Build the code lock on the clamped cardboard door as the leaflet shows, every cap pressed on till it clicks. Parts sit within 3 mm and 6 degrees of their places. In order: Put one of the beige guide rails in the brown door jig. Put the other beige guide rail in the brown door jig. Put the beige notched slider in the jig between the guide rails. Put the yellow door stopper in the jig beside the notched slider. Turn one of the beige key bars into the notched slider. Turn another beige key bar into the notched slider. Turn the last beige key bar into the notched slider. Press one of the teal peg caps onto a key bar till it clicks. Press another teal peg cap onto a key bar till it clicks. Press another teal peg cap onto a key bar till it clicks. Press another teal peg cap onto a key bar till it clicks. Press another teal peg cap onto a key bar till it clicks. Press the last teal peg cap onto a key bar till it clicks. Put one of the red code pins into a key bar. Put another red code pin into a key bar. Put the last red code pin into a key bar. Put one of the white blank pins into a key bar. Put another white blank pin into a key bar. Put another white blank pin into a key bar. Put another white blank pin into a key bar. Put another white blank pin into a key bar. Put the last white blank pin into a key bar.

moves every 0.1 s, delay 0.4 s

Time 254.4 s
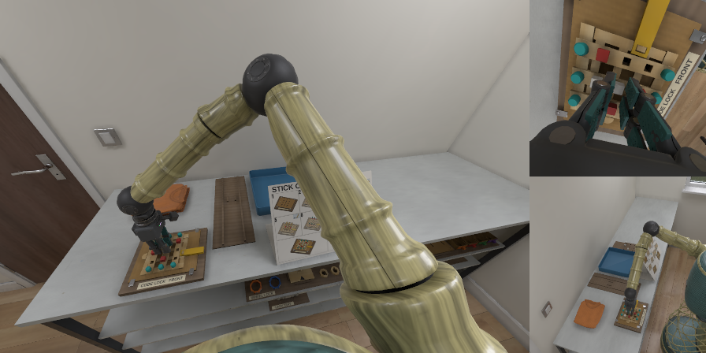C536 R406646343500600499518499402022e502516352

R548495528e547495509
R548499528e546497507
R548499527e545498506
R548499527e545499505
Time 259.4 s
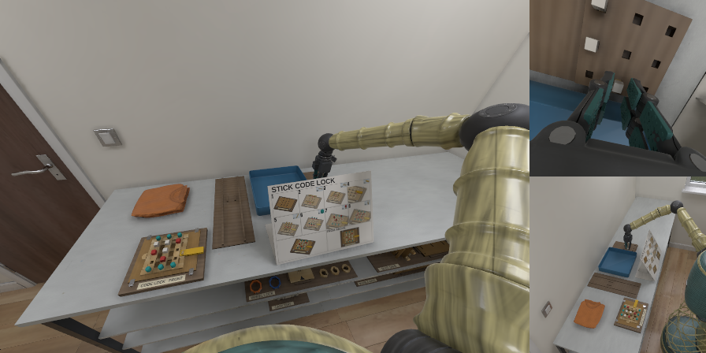C536 R571648436500600499518499402023e628538344

hold
hold
hold
R499499499500500500478
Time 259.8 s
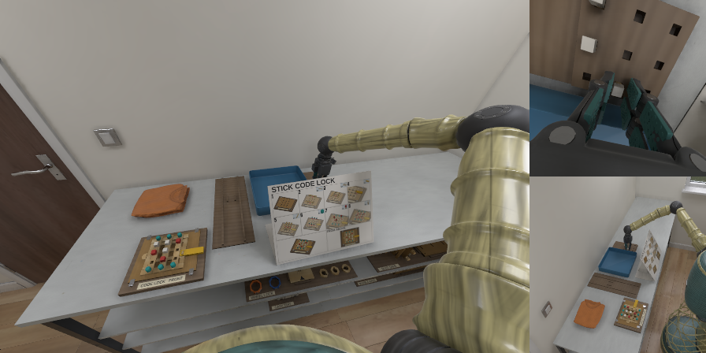C536 R571651436500600500518500402023e627539345

hold
hold
hold
hold
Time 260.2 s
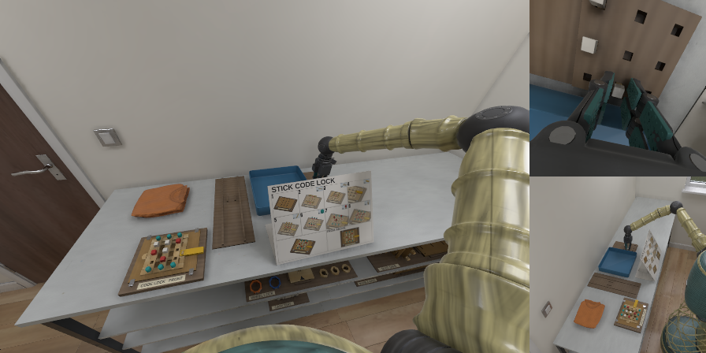C536 R571651436499600500518500402022e628539345

hold
R499491500
R498481499
R494468496e503488492
R488460492e503486491
R478459487e499482492
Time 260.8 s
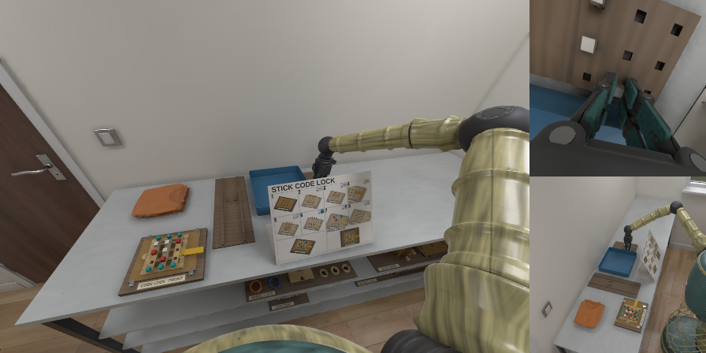C536 R571651436499600500518500402015e628539345

R468463481e494478494
R460470477e490480498
R456477474e488482500
R454484473e485483502
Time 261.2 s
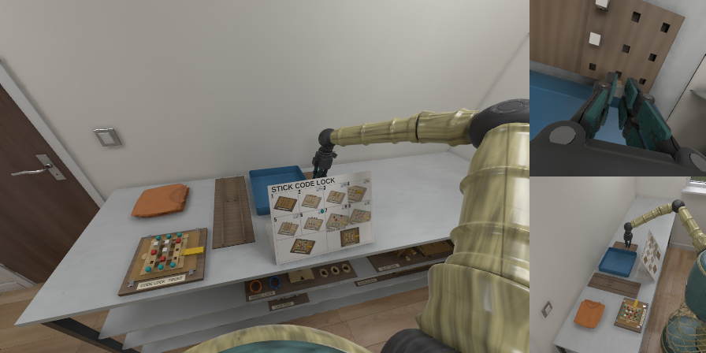C536 R569639435499600501518501402015e629534341

R453487473e483483504
R451491472e480484506
R451494471e478485507
R451496471e476486508
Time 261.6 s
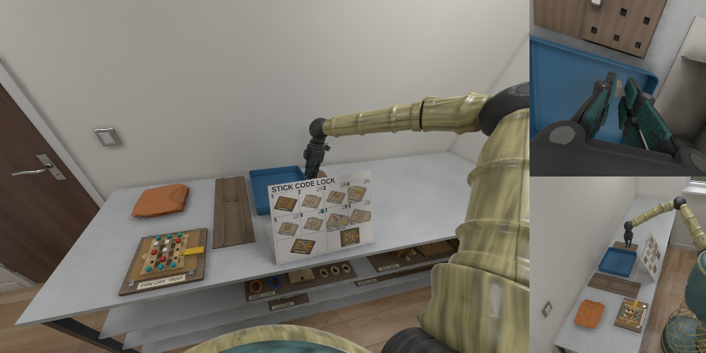C536 R553626426500600501518501402015e626525340

R451497471e474487509
R451499471e472487509
R452499472e470488509
R451499471e467488510
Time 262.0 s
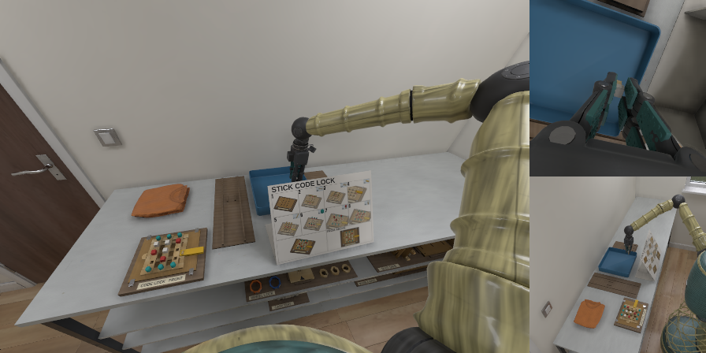C536 R533622414500600501518501402015e617518342

R452500471e465489510
R451500471e463489509
R451500471e462490508
R452500471e460490508
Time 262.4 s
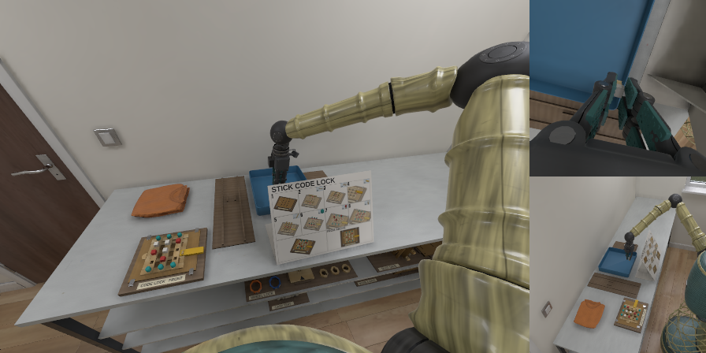C536 R512621401500600501518501402015e605512345

R452500472e459491507
R451500472e457492506
R451500471500500500500e456493504
R452499471e456493503
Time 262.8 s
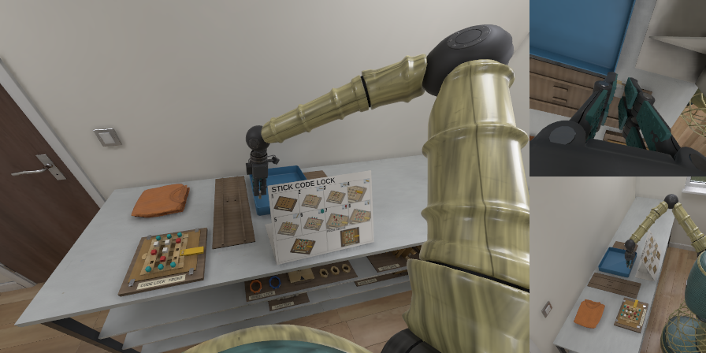C536 R491621389500600501518501402015e589506349

R452499471e456494502
R452500472e455495501
R452501472e455497499
R451501472e454498498
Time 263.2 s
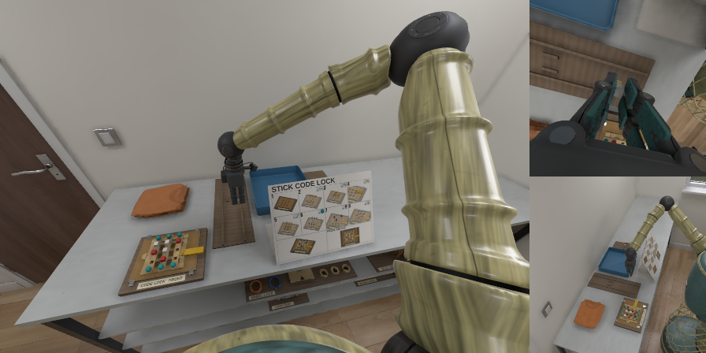C536 R470621377501600501518501402015e570502352

R452503472e454500497
R453507472e453502496
R454511472e453505496
R457517474
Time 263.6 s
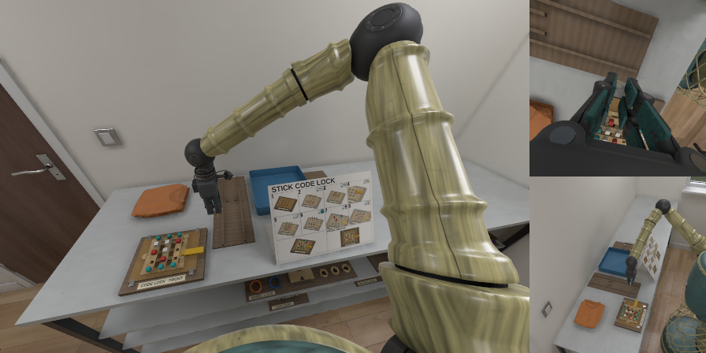C536 R449621364501600501518501402015e550500352

R462523477
R473528484
R484529491e476516503
R493525496
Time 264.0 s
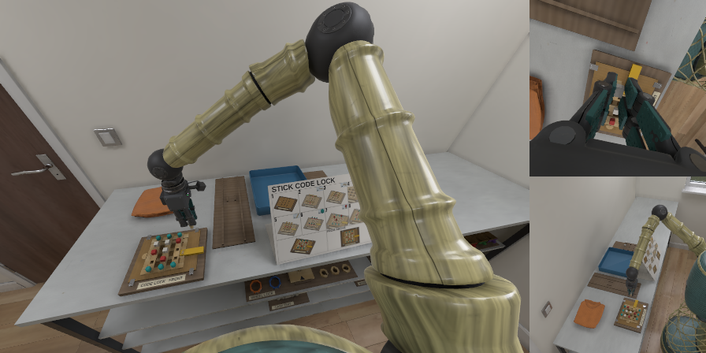C536 R429624352501600501518501402015e528500350

R499519499
R500512500
R500507500
R500503500
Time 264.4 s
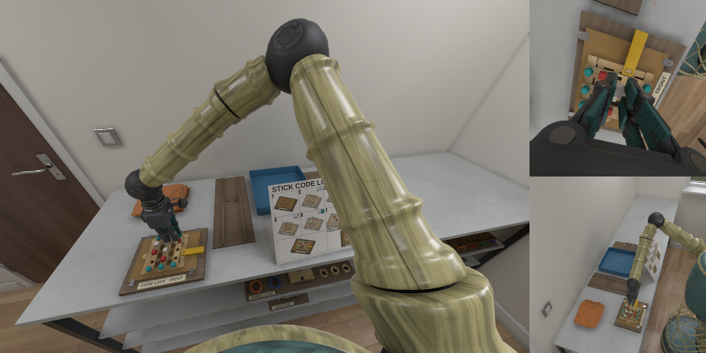C536 R416635345501600501518501402015e512506350

R500501500
hold
hold
hold
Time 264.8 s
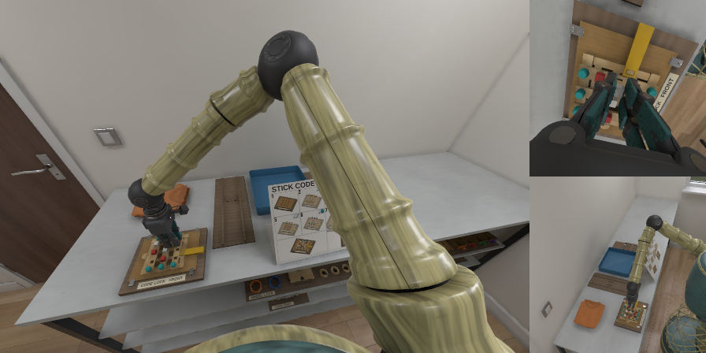C536 R416641345500600501518501402015e509509350

hold
R501500500
hold
hold
R500500500
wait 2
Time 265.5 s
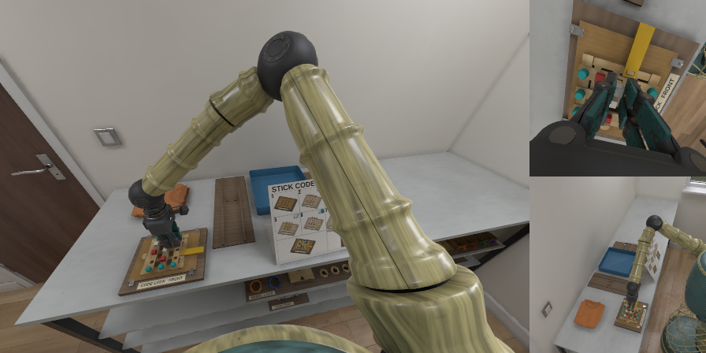C536 R416642345500600501518501402015e509509350

R499501499
R499502498500499501500
R499503498
R500503499
R500504500
R500504500
R500506500
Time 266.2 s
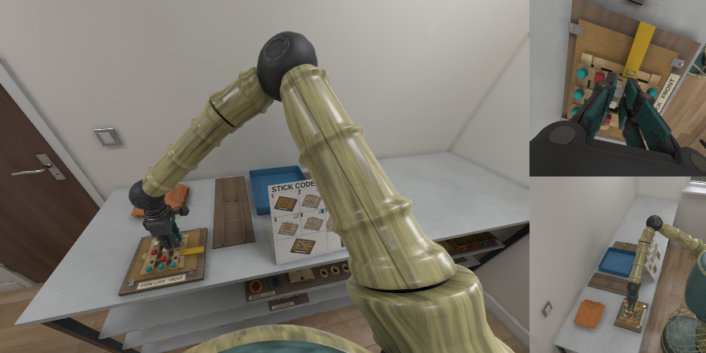C536 R416642344499600501519501402015e509509350

R500508500
R500507500
R500504500
R500503499
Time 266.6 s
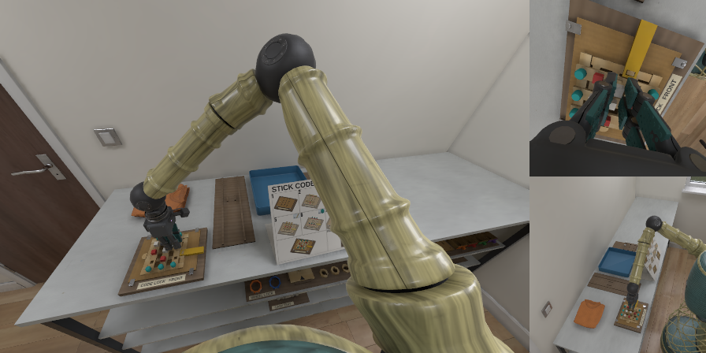C536 R415644344499600501519501402015e508510351

R500503499
R499505500
R499506500
R500506500
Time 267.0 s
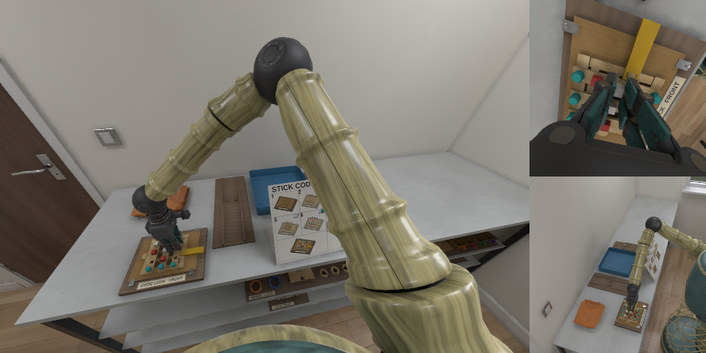C536 R416647344499600501519501402015e507511351

R500504500
hold
hold
R500502500500501500510
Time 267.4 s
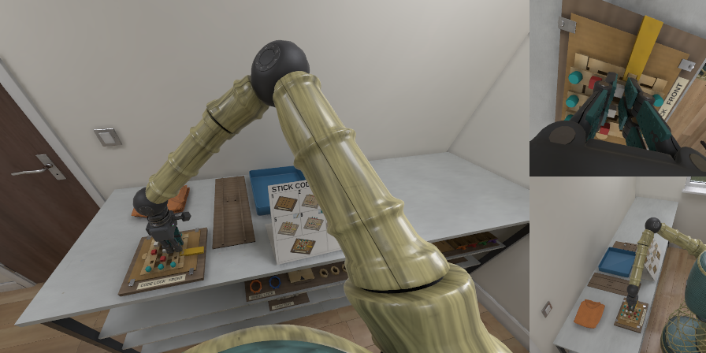C536 R415649344499600501519501402015e506512351

R500502500500501500503e502503503
R500500500500500500500e503503503
Re502501502
hold
hold
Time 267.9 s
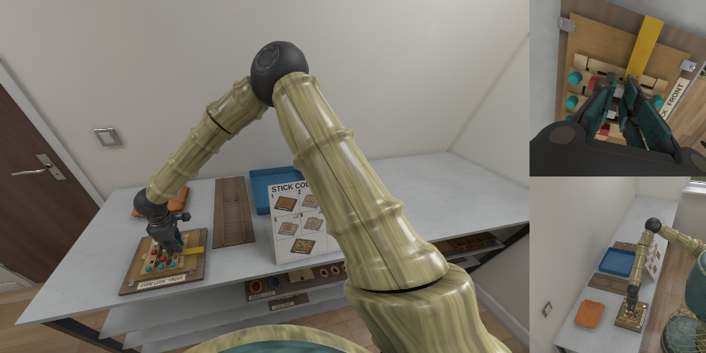C536 R415650344499600501519501402021e505512351

hold
hold
hold
R500492500
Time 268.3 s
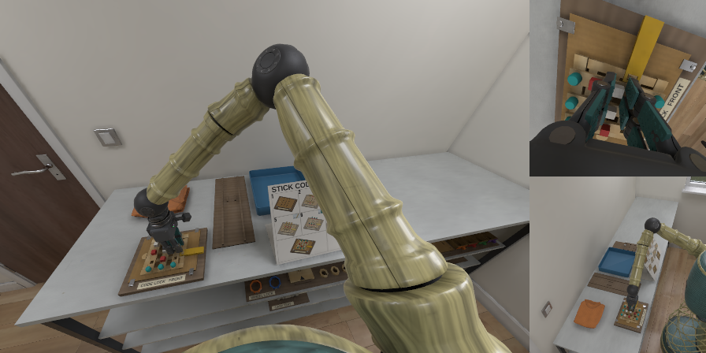C536 R415650344499600501519501402018e506513352

R501483500500500500506
R507475504
R516471509
R528474517
R538480524e545490507
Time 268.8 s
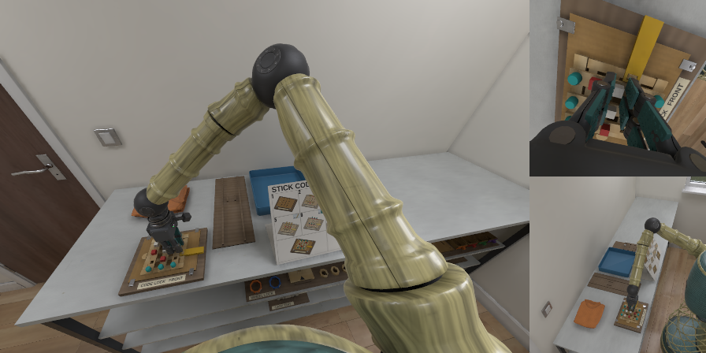C536 R415649344499600501519501402018e507513352

R543487527e549496509
R545493528e548497508
R546496528e546499506
R546498528e544500505
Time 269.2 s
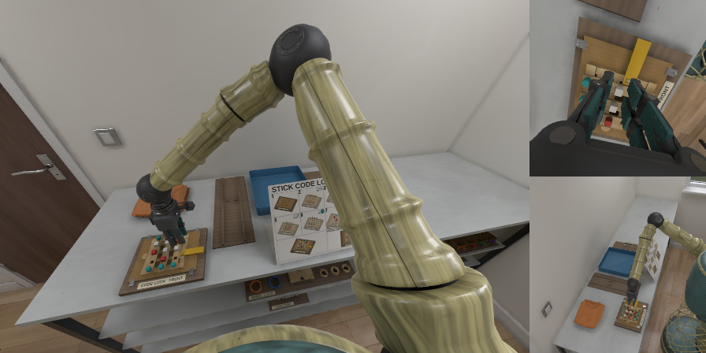C536 R422638349499600501519501402024e517506351

R546500528e544502504
R546500529e544503503
R546500529e543504501
R546500528e542504500
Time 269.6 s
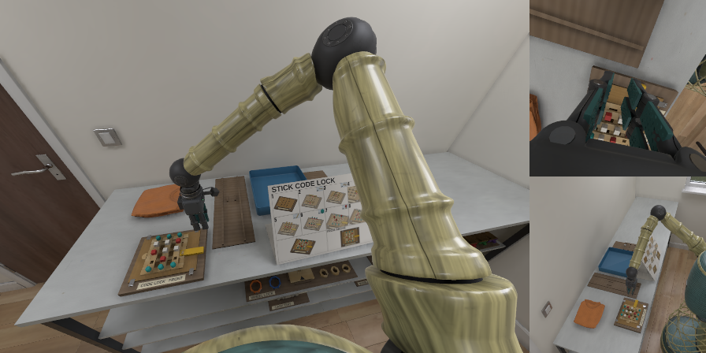C536 R441634360499600501519501402024e538504354

R546500528e542506499
R546500529e542507497
R546500529e540508496
R545499528e539508495
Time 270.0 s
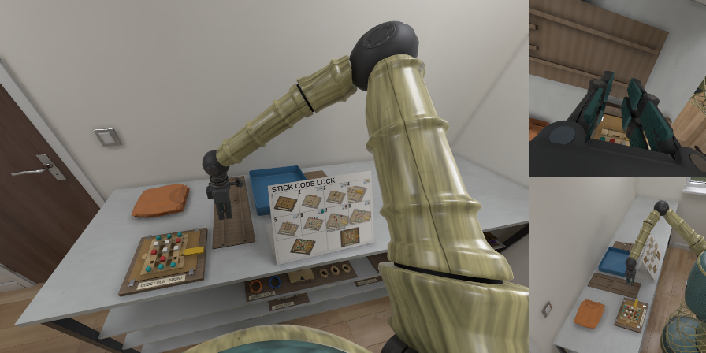C536 R462634373499600500519501402024e558505356

R546500528e538508494
R546500528e536509494
R546500529e535510493
R546500529e533511492
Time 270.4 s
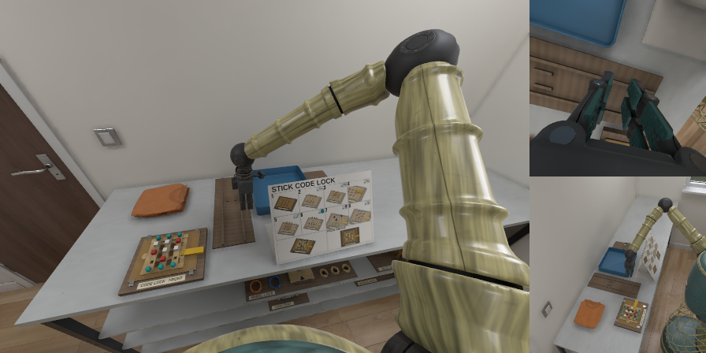C536 R482634385499600500519500402024e577509355

R545500528e532511492
R545499528e530511492
R546499528e528511492
R546499528500500499500e526512492
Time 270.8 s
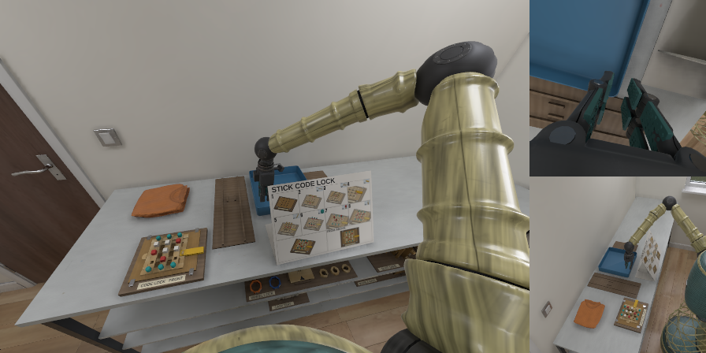C536 R502634397499600500519500402024e594513352

R545499528e524512492
R546500529e522513493
R545500528e520512493
R545500528e518512494
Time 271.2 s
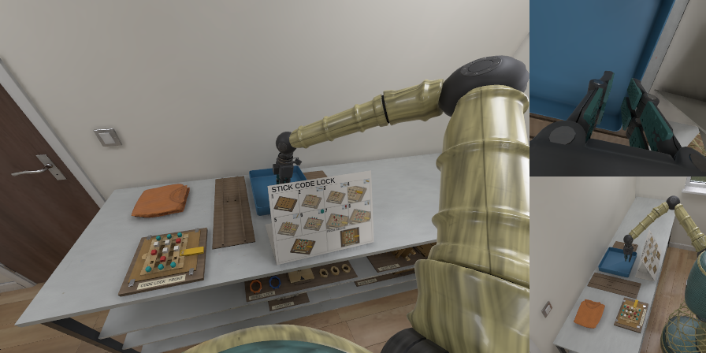C536 R522634410499600500519500402024e608518348

R545500528e516512495
R545499528e514512496
R546499528e512512497
R546500528e510512498
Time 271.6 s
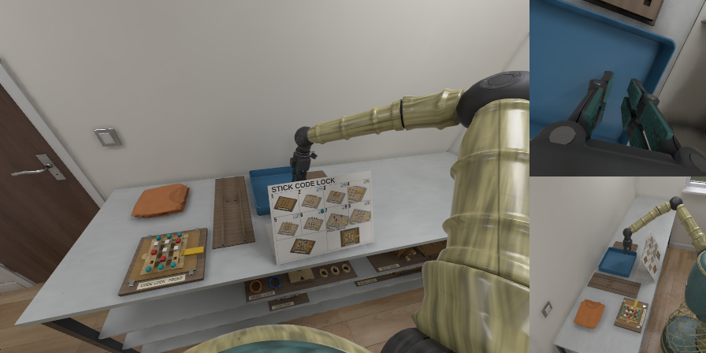C536 R542634422499600500519500402024e618524345

R545501529e508512500
R545501528e506513502
R543504527e503512503
R539509524e501514505
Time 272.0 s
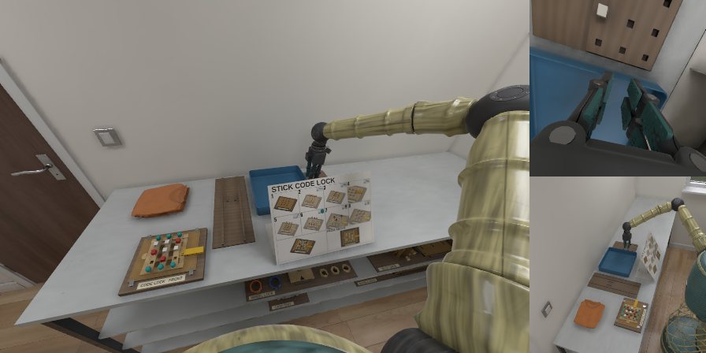C536 R562634434499600499519500402024e625530343

R531514520e499514507
R522519514e499515507
R511519507
R504516503
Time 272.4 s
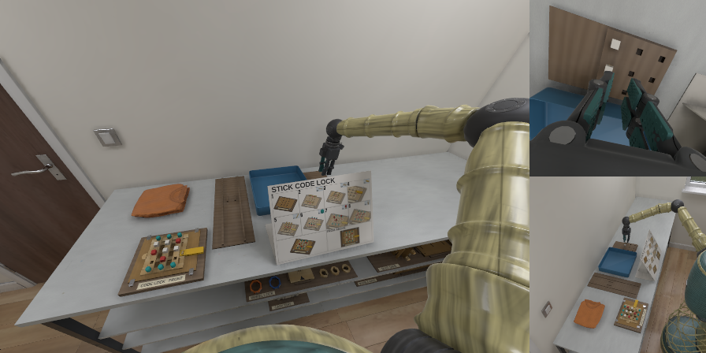C536 R582635446499600499519499402024e628536343

R500510501
R498506499
hold
hold
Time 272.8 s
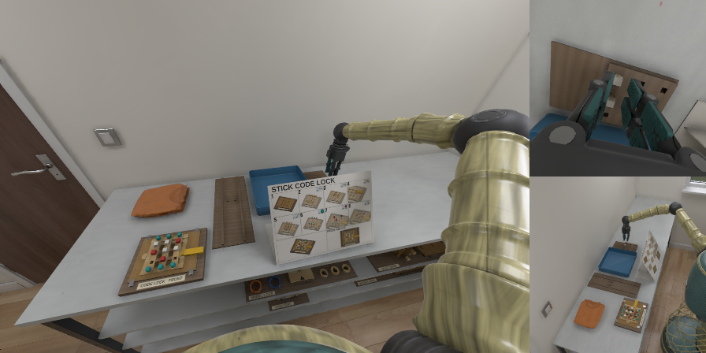C536 R593642453499600499519499402024e627542346

hold
hold
hold
hold
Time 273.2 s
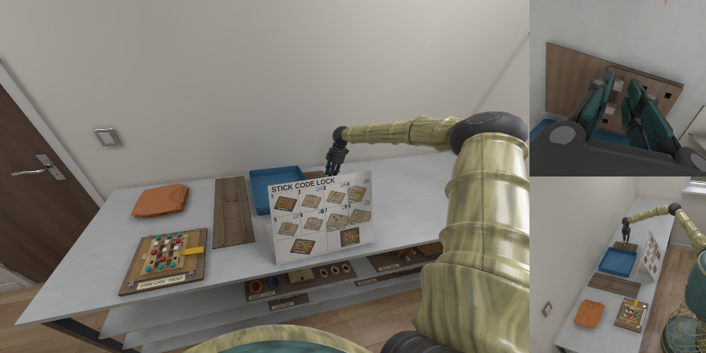C536 R593646453500600500519500402024e627543347

R499499499
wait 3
R499502500500501499500
R499505499500502499500
R499508499
R500508499
R500507500
R499506500
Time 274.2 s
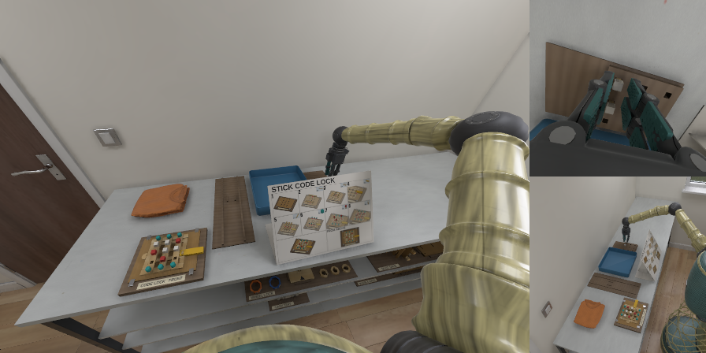C536 R593646453500600500518500402024e627543347

R499504500
hold
R499500499
R499500499500500500477
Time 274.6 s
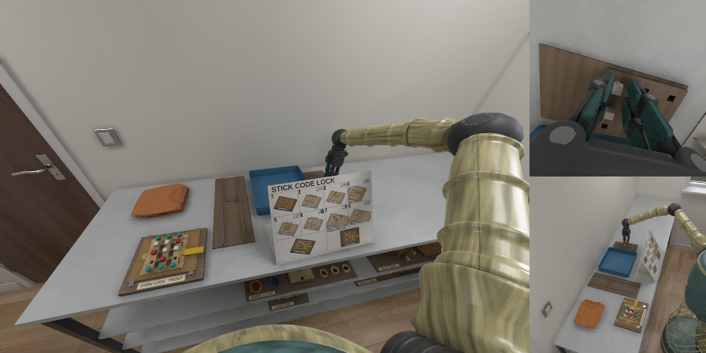C536 R593650453500600500517500401024e626544348

hold
hold
hold
hold
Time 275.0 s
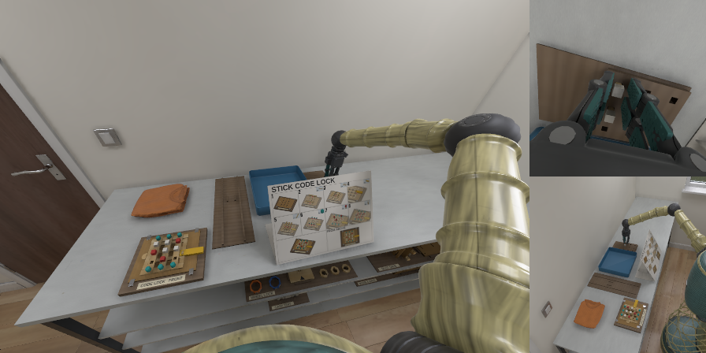C536 R593651453500600500517500401024e626544348

hold
R499491499
R498481499
R493468496
R486461491e505484490
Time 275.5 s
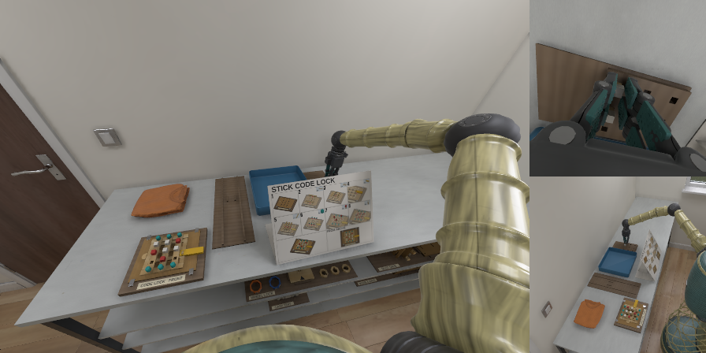C536 R593651453500600500517500401015e626544348

R475462485
R467468479
R460475475
R455481473e497483494
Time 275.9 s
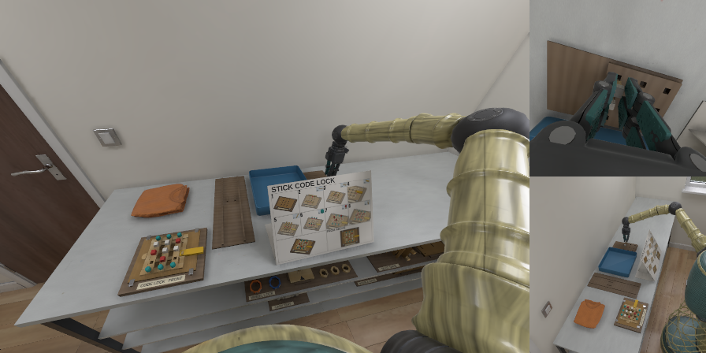C536 R591642452500600500517500401015e626541346

R453487471
R453492471
R452495471e490486500
R452496470e488488502
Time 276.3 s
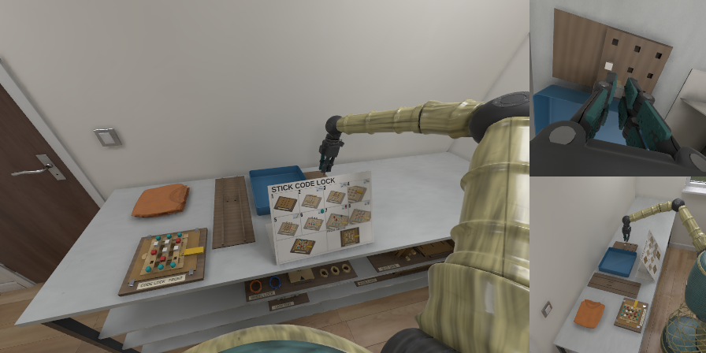C536 R576629443501600501517500401015e627532342

R452498470e486487503
R452499471e484487505
R452500471e482488506
R452500471e480488506
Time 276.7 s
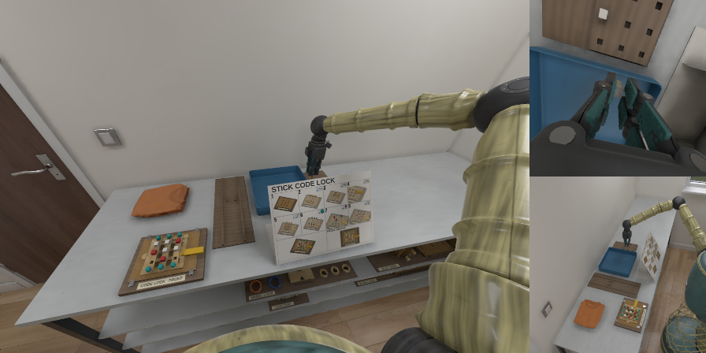C536 R556626430501600500517500401015e624525341

R452500470e477487507
R452499470e475487507
R453500471e474488508
R453500471e472488508
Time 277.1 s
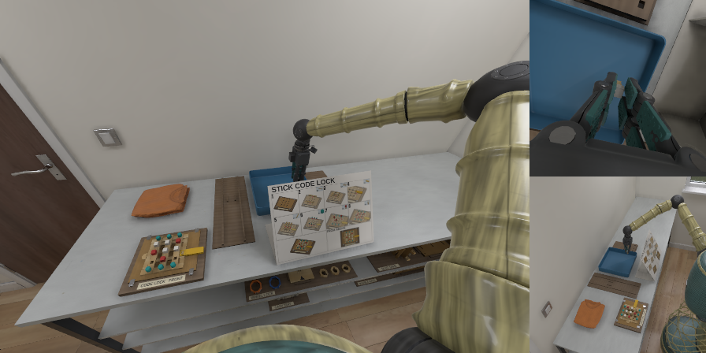C536 R536626418501600500517500401015e617519343

R453500471500499501500e470488508
R453500470e468489507
R452499471e466489507
R453500471e464490507
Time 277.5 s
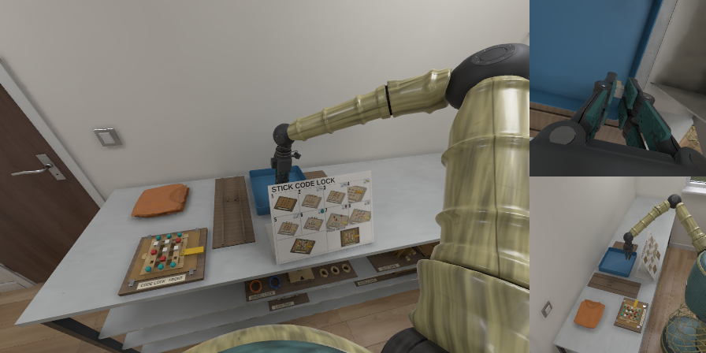C536 R515625405501600500517500401015e606513346

R453500471e462490507
R453500470e461491506
R453499471e460492504
R453499471e459493503
